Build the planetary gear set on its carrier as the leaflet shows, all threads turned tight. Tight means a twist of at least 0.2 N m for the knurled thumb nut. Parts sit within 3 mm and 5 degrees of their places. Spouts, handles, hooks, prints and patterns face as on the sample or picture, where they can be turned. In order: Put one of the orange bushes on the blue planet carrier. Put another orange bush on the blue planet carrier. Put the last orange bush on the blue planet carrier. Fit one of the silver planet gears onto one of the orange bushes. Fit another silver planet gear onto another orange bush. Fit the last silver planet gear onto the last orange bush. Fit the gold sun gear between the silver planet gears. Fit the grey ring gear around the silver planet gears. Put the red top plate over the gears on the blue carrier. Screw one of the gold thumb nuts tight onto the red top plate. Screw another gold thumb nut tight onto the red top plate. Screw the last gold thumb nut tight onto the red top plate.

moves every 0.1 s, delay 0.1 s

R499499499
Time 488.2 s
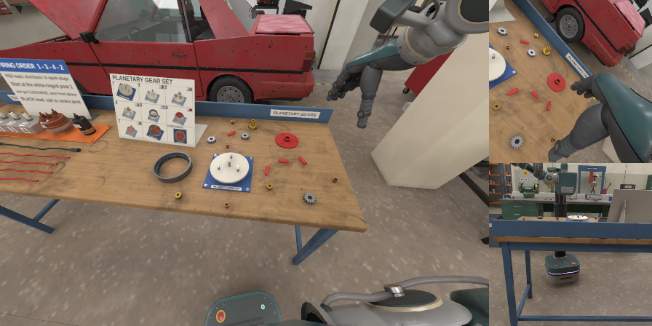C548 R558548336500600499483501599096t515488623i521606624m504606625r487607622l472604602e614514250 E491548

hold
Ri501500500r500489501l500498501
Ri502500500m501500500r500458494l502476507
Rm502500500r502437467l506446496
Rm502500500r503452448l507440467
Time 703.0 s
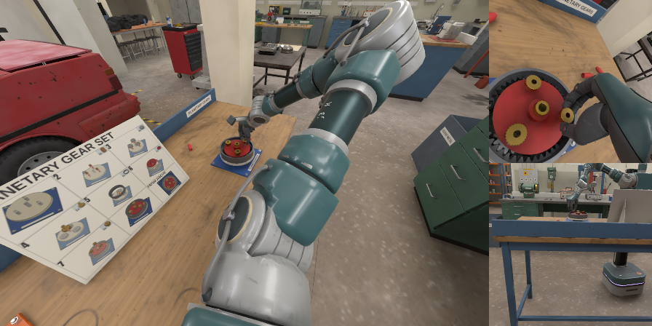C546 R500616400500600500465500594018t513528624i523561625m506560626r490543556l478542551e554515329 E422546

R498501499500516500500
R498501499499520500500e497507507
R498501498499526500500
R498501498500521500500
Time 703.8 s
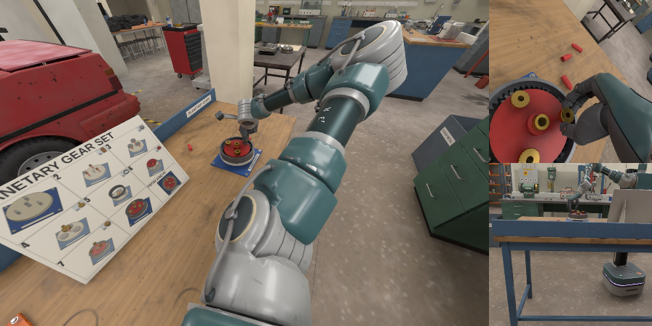C546 R500616400500600501506499600018t513528624i523561625m506560626r490543556l478542551e554521332 E422546

R498500498500499500500t502507498i500497499m500497499
R498499498500497500500t499500500i500501500m500501500
R498499498500490500500t499499500m500501500
R498499498500481500500t499499500i500502500m500502500
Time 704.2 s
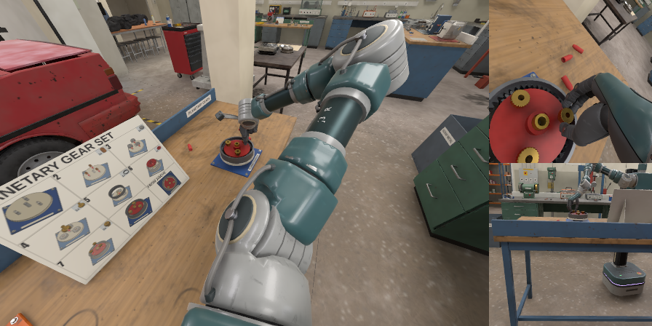C546 R500616400500600501504499600020t513527624i524562625m506561626r490543556l478542551e555520331 E422546

R499499498500479500500t500498500i500502500m500502500
R499499498500482500500t500497500i500504500m500503500
R499499499500485500500t501496500i500506500m500509499r500498504l500498504
R499499499500486500500t502498500m500507499l500499503
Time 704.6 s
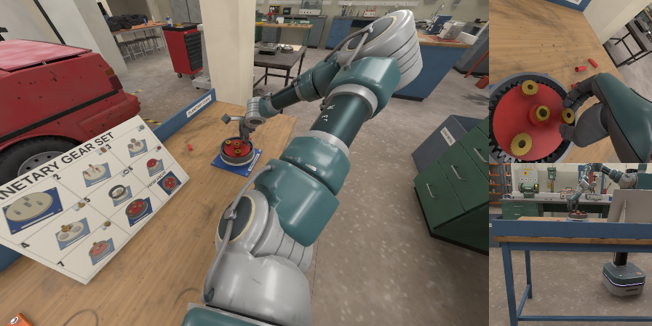C546 R500615399500600500474500597027t512524624i524566625m506565626r490543556l478542551e556518329 E422546

R499500499500486500500m500504500r500498507l501498506
R499500499500486500500r500500504
R499500499500486500500t501501500m500499500r500500504l500500503e482487505
R500499500501486500500l500500502e501503502
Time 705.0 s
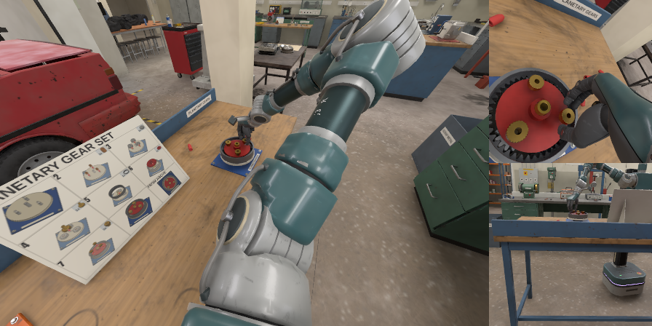C546 R500615399500600500457500590033t514523624i524570625m506571625r490541563l479539557e551513329 E422546

R501499500501485499500r500500502l500500502
R500500497500484500500e537541495
R500500497499483500500r500499501e531542496
R499500498500482499500r500499501e522537498
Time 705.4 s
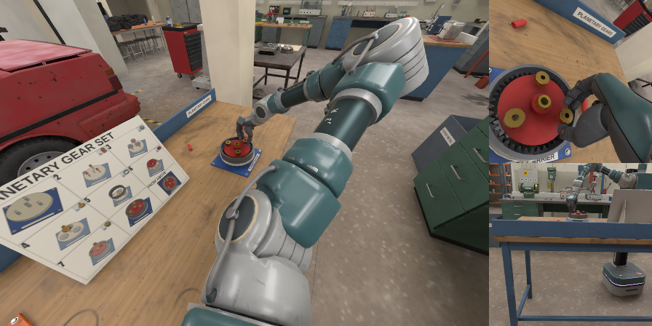C546 R500615399500600500437500577032t515523624i524570625m506570625r490541565l478539559e558520327 E422546

R498500498500482500500
R498500498500480500500t500505500i500495500m500495500e515539500
R500500498500475500500t500510500i500490500m500490500
R499500499501476500500t500504500i500499500m500498500
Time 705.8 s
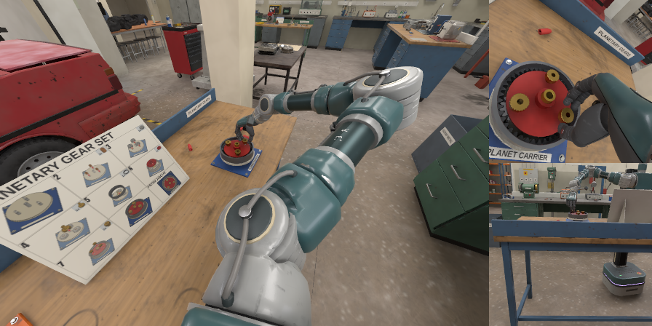C546 R500615399500600500417500556026t515526624i524567625m506567625r490540566l478539559e567535326 E422546

R499500499501485500500t501508498i499499499m500498498r500500498l500500498
R499500499500501499500t501513496i499497498m500497498r500500497l501500497
R499499500500518499500m500496498r500500497
R498499500500525500500t501512497i500494499m500495499r500500497l501501497
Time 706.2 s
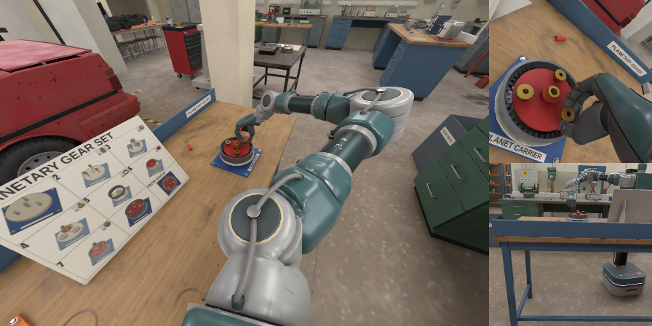C546 R500616399500600500411500546019t515530624i523565624m506564624r490540564l479539557e568543326 E422546

R498499500501523500500r500500497e485461502
R498499500500520500500t501512497r500500497l500500498
R498499500500519500500t501513496m500495498r500500497l500500498e479467505
R498499500500518500500l500500498e476469506
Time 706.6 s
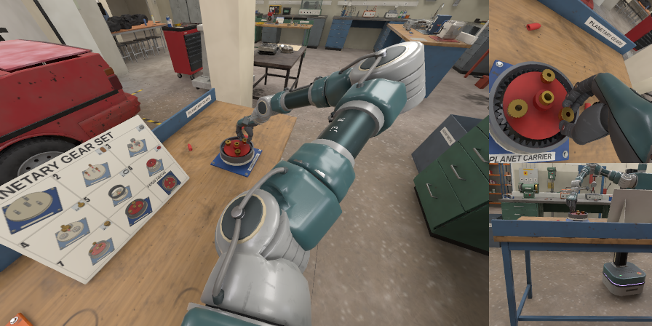C546 R500615399500600500429500570019t515529624i524563625m506563625r491540560l479540555e563526327 E422546

R498499500501518500500i499496499r500501498l500501498e469467508
R498499500501517500500e468472508
R498499499500516500500e484488505
R498499499500515500500t502514496r499501499l500501499
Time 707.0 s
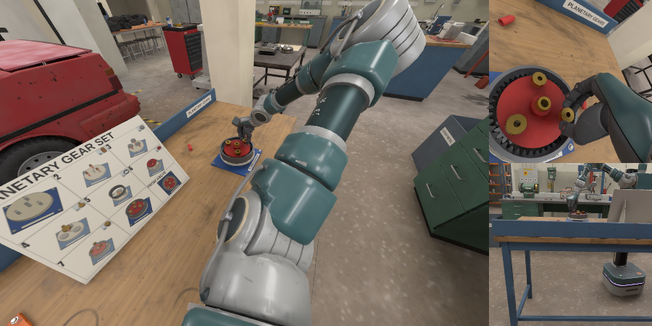C546 R501616399500600500451500587019t514529624i524563625m506563624r491541558l479541552e551512329 E422546

R499499500500515501500
R499499500500515500500
R499499500500515500500t503514496r500501499
R499499500500515500500
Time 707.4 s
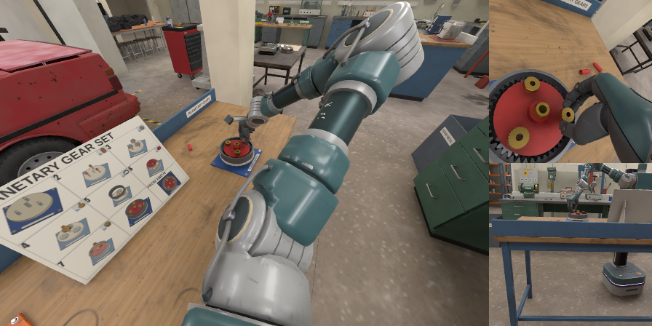C546 R500616399500600500471500596019t514529624i524563625m506563624r490541557l478542551e554516329 E422546

R499499499500519500500
R499499499500525499500
R499499499501522499500
hold
